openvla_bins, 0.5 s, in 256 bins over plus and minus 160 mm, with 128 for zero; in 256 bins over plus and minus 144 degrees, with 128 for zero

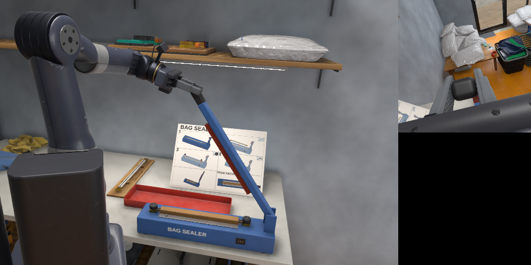R -4 -130 908, 92 39 -5, -18 31 -94, 32. Base. Camera 685, 5 -95 -32

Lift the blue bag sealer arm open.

228 94 98 128 128 127 63 128 128 128
